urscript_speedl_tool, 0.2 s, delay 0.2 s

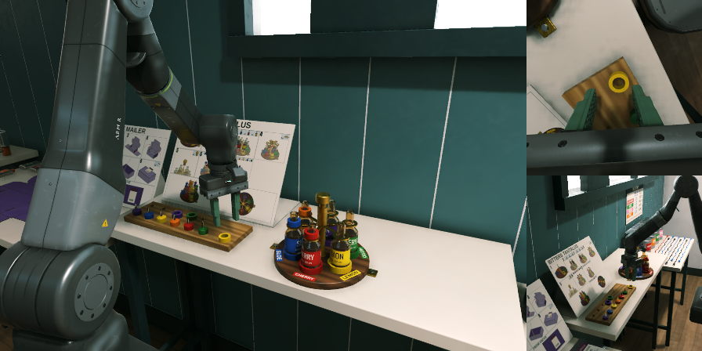R -103 415 814, 0 100 0, -83 0 -56, 43. Base. Camera 494, -1 35 94, 100 2 0

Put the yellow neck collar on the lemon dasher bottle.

speedl(in_tool([0.001, 0.001, 0.008, 0.00, 0.00, 0.00]), a=5)
rq_move(155)
set_base([0.000, 0.000, 0.00])
